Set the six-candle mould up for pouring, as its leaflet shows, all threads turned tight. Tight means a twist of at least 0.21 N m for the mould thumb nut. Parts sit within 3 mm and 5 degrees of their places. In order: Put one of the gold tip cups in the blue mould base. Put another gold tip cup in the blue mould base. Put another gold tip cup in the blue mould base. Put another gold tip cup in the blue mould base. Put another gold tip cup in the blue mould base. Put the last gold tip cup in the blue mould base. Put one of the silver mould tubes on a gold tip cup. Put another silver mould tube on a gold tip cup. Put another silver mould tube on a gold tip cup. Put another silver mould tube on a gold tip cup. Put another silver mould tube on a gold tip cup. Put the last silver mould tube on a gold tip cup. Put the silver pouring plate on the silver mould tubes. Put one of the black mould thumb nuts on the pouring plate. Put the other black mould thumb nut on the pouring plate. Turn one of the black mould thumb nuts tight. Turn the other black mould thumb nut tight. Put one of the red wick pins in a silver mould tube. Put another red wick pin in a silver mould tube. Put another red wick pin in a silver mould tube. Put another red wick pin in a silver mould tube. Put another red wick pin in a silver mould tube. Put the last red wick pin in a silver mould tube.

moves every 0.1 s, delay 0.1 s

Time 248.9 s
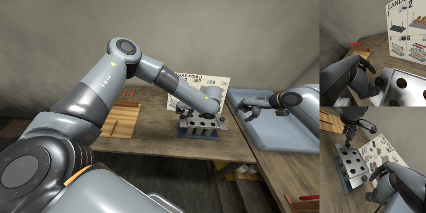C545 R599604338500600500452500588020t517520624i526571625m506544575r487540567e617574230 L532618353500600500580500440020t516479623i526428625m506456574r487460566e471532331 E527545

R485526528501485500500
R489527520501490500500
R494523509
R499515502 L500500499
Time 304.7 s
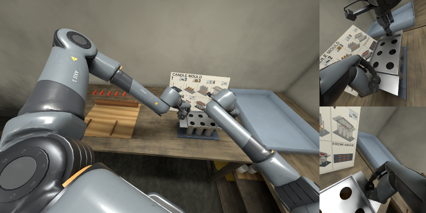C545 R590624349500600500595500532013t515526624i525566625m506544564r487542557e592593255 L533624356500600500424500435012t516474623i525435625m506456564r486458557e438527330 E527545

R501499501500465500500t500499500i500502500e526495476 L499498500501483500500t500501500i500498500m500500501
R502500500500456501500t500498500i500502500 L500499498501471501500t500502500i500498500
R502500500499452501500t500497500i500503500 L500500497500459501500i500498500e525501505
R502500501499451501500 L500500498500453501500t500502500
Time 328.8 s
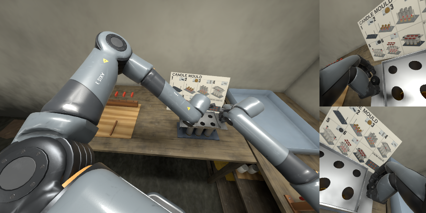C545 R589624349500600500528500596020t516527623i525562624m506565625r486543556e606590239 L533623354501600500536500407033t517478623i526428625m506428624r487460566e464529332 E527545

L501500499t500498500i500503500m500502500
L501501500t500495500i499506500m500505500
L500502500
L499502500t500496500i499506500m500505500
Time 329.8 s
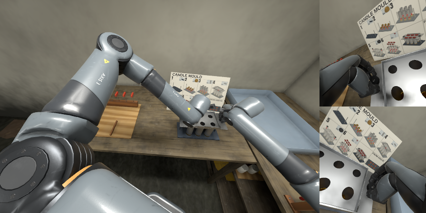C545 R589624349500600500528500596020t516527623i525562624m506565625r486543556e606590239 L533624354500600500536500407023t516475624i525435625m506435624r487460566e464529332 E527545

Lr500500497
R501500500500503500500 L500500500500504500500t503478493i499514496m500509497r500500497
R501500499500508499500 L500500500500510500500
R502500499499511499500 L500500500499513500500r500500497
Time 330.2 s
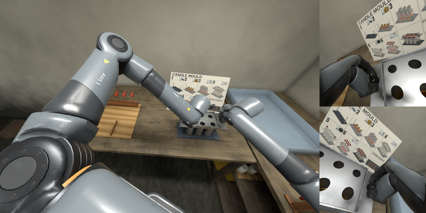C545 R589624350499600500529500596020t516527623i525562624m506565625r486543556e606590239 L533624354500600500534500406020t516473623i525435625m506437624r487460562e463529332 E527545

R502500499499512500500 L500500500499513500500r500500497
R502500499500512500500 L501500500500512500500t502475491i499516494m500509496
R502500499500512500500 L501500500500511499500t501472490i499518494m500510496r500499498
R502500499500510499500 L501500500500509499500t501469488i498519493m500511495r500499498
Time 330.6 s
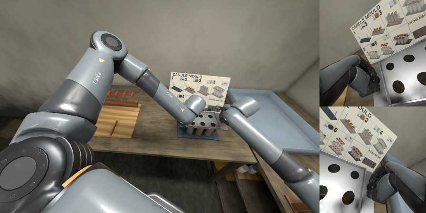C545 R589624349500600500543500590020t516527623i525562624m506565625r486543556e604591240 L533624354499600500516500401020t519473623i525435625m506438624r487460559e460528332 E527545

R502500499500506499500 L501500500500506500500
R501500500500498501500 L501500500500498500500r500499499 B500500500
hold
hold
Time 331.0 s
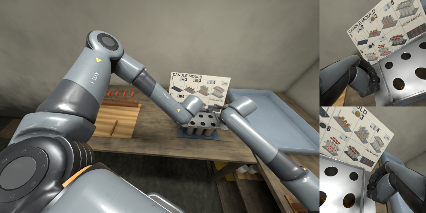C545 R590625349500600500548500588020t516527623i525562624m506565625r486543556e604592241 L533624355500600500510500400019t519473623i525435625m506439623r487459557e458529332 E527545

hold
hold
L501500499500505500500
L502500499500510500500
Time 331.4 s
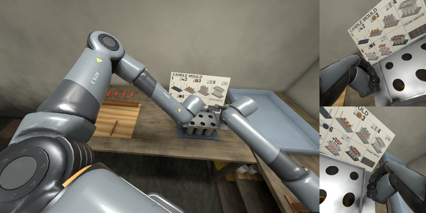C545 R589624350499600500547500588020t516527623i525562624m506565625r486543556e604592241 L533624355500600500511500401019t518473623i525435625m506439624r487458557e458529332 E527545

L502500499499512500500t500469488r500499499
L502500499499512500500
L502500499500512500500
L502500499500511499500
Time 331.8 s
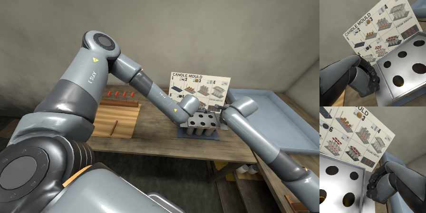C545 R590624349499600500547500588020t516527623i525562624m506565625r486543556e604592241 L533624355500600500496500400019t518472623i525435625m506439624r486457556e454528332 E527545

L502500499499507499500
hold
L502500499500502500500
Le502497499
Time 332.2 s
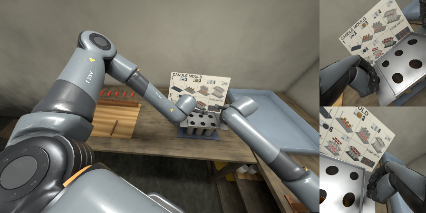C545 R590624349499600500547500588020t516527623i525562624m506565625r486543556e604592241 L533624355500600500487500401019t518472623i525435625m506439623r486457556e452528332 E527545

hold
hold
L502500499499505500500
L502500499499509500500
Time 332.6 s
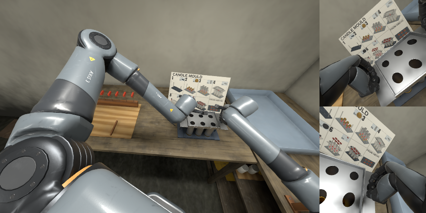C545 R590624349499600500547500588020t516527623i525562624m506565625r486543556e604592241 L533624355500600500486500401019t518472623i525435625m506439623r486457556e452528332 E527545

L502500499500511500500
L502500499500510500500
L502500499499507499500t500470488m500510496
hold
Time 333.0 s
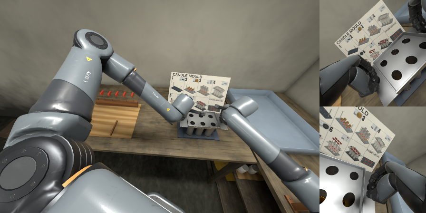C545 R590624349499600500547500588020t516527623i525562624m506565625r486543556e604592241 L533624355499600500473500404019t518472623i525435625m506439623r486457556e449528332 E527545

L502500498500502500500
hold
hold
L502500499499504500500
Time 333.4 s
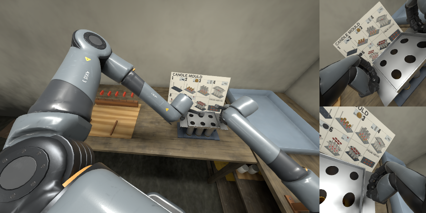C545 R589624349499600500547500588020t516527623i525562624m506565625r486543556e604592241 L533624355500600500471500404019t517472623i525435625m506439624r486457556e448528332 E527545

L502500499499507500500
L502500498500508500500
L502500498500507499500
L503500498499505499500
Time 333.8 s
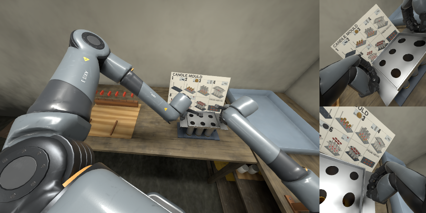C545 R590624349499600500547500588020t516527623i525562624m506565625r486543556e604592241 L533624355499600500465500406019t517472623i525435625m506439624r486457556e447528332 E527545

L503500498499503500500
hold
hold
L501500500500500500500
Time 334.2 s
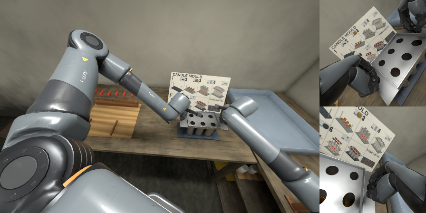C545 R590624349499600500547500588020t516527623i525562624m506565625r486543556e604592241 L533624355500600500462500408019t517472623i525435625m506439624r486457556e446528332 E527545

hold
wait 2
L500500500500500500500
Lt499470488i498520493m500509496
hold
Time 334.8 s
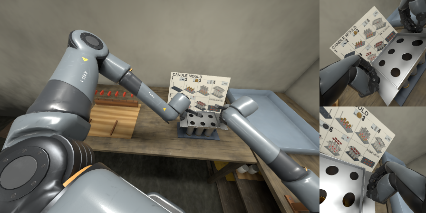C545 R589624350499600500547500588020t516527623i525562624m506565625r486543556e604592241 L533624355500600501463501407019t517472623i525435625m506439624r486457556e446528332 E527545

hold
Rt508522493i499491497m500488495 L501500500t500478493i499515495m500506497
Rt502507499i500497500m500496499 L502500499499502500500t500494499i500504499m500502499
Rt500499500i500501500m500501500 L503500499499503500500t501501500i500499500m500499500
Rt500499500i500501500m500501500 Lt501501500i500499500m500499500
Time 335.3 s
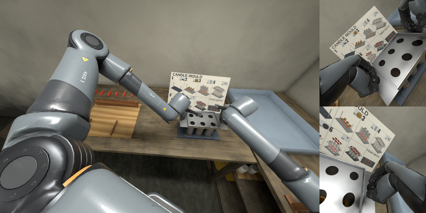C545 R589624350499600500547500588022t516526623i525563625m506565625r486543556e604592241 L533624355500600500462500407020t516473623i525434625m506439624r486457556e446528332 E527545

Rt501499500i500502500m500502500 L502500498t500501500i500498500m500498500
R500500499500501500500t501498500i500503500m500502500 Lt500502500i500498500m500498500
R500500499t501495500i501507500m500506500r500499502 Lt500505500i501494500m500492500r500501502
Ri501508500r500498506 Lt500505500m500491500r500502506
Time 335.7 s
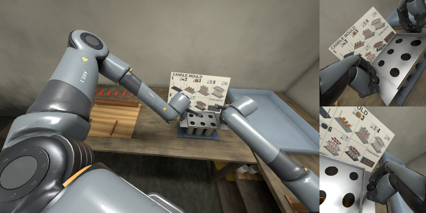C545 R589624349499600500548500588027t516524623i525566625m506568625r486543556e603592241 L533624355500600500461500408026t516475623i525431625m506435624r486457556e446528332 E527545

Rt501498500m500503499r500498508 Lt500503500i500497499m500491500r500502508
Ri500502500r500498506 Lm500496500r500502506
Rr500499505 Lm500500501r500501505
Rt500501500r500500503 Lt500499500r500500503
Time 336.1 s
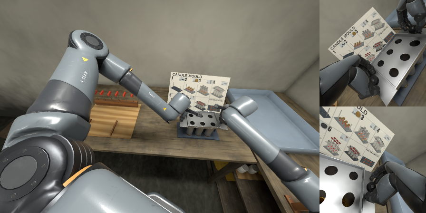C545 R589624349499600500548500588035t517521623i526573625m506572624r487540564e603592241 L533624354500600500461500408036t516479623i526428624m506426624r487460564e446528332 E527545

hold
Lm500501500
R500498500 L500498500
R500489500 L500491500
R501478497 L499483501
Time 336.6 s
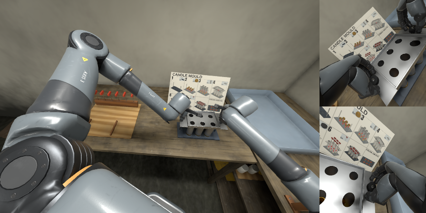C545 R589624349499600500548500588034t517521623i526572625m506572624r487540566e603592241 L533624355500600500461500408034t516478623i526428624m506428625r487460566e446528332 E527545

R507469487500499500500 L495476503500498500500
R514466476 L491474506500495500500
R519469465500498500500 L487480508500490500500e491486493
R523475459500496500500 L485489509500486500500e496490495
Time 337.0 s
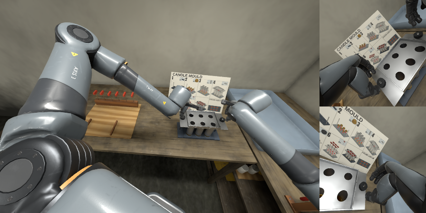C545 R593612344499600500548500588034t517522623i526572625m506572624r487540566e607588237 L531615356500600500464500407034t516478623i526428624m506428625r487460566e442523329 E527545

R525479457499495500500 L485496510500485501500e497496498
R525480457499495500500 L484499511500486501500
R525480457499496500500 L480501513500489500500
R524480457499496500500 L479501513500493500500
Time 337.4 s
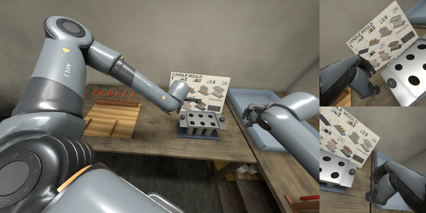C545 R603602326500600501542499591034t517522623i526572625m506572624r487540566e615584219 L524612361500600500485500401034t516478623i526428624m506428625r487460566e439521328 E527545

R524480456499495500500 L487500508
R524481457499495500500 L496500502
R524483459499497501500
R521484464499498501500
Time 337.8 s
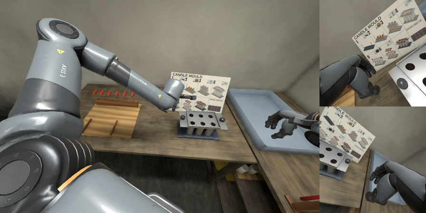C545 R614593307501600500535499594034t517522623i526572625m506572624r487540566e617578199 L519612364500600499491499400034t516478623i526428624m506428625r487460566e436522328 E527545

R515488473
R510493482499499500500e497495483 L500500500500499500500
R506497491
hold
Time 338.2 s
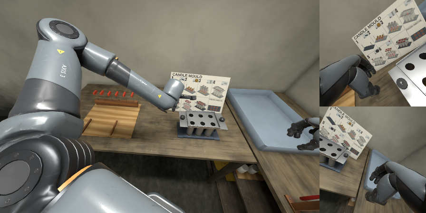C544 R620588294500600500533500594034t517522623i526572625m506572624r487540566e615575188 L519612364500600499492499400034t516478623i526428624m506428625r487460566e436522328 E527545

hold
hold
hold
Le493512503
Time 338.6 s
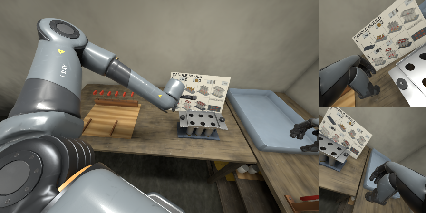C545 R621588294500600500533500594034t517522623i526572625m506572624r487540566e615575187 L519612364500600500492500400034t516478623i526428624m506428625r487460566e436521328 E527545

Le487524505
L500500501e485528505
Le487528504
Le488528503
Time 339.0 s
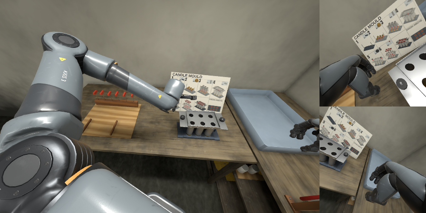C545 R621588294500600500533500594034t517522623i526572625m506572624r487540566e615575187 L519612364500600499492499400034t516478623i526428624m506428625r487460566e432530329 E527545

L500500500501501500500e489529502
Le490531501
L500500500e492530501
Le494532500
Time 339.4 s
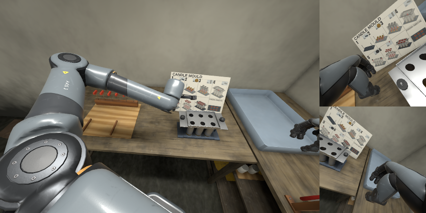C544 R621588294500600500533500594034t517522623i526572625m506572624r487540566e615575187 L519611364500600500491500400034t516478623i526428624m506428625r487460566e427542330 E527545

Re500502500 L501500500e496532499
Le498534498
L501498500e497534496
Le500536495
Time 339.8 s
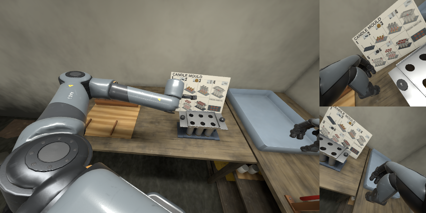C545 R621588294500600500533500594034t517522623i526572625m506572624r487540566e615575187 L519612364500600500491500400034t516478623i526428624m506428625r487460566e425557330 E527545

Le503536494
L500500501e503534493
Le503522495
hold
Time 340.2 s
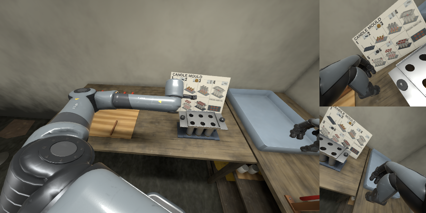C545 R621588294500600500533500594034t517522623i526572625m506572624r487540566e615575187 L519612364500600499491499400034t516478623i526428624m506428625r487460566e426572327 E527545

L500500499501500500500
L500500499
hold
B503500497
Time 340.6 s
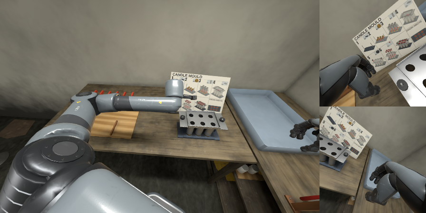C545 R621588294500600500533500594034t517522623i526572625m506572624r487540566e615575187 L519612364500600500491500400034t516478623i526428624m506428625r487460566e426574327 E527545

B513500488
B527499475
L503502503 B534499468
B528499473
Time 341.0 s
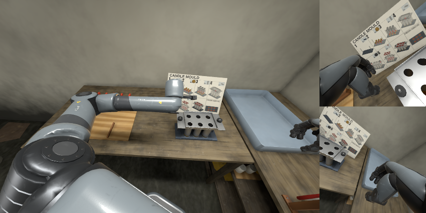C544 R621587294501600500533500594034t517522623i526572625m506572624r487540566e617575189 L519611365500600501491501400034t516478623i526428624m506428625r487460566e427574328 E527545

B514500487
hold
R493494492
hold
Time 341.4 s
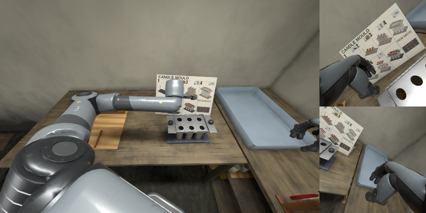C545 R620589293499600499533501594034t517522623i526572625m506572624r487540566e614575185 L518613363499600499491499400034t516478623i526428624m506428625r487460566e424574325 E527545

hold
hold
hold
hold
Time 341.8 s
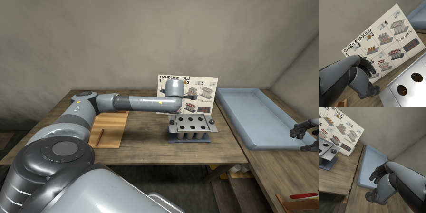C545 R621588294500600499533501594034t517522623i526572625m506572624r487540566e615575186 L519612364500600500491500400034t516478623i526428624m506428625r487460566e426574326 E527545

hold
hold
L495496502t500498500i500501500m500503499
L486492503t500496500i500504500m500506499
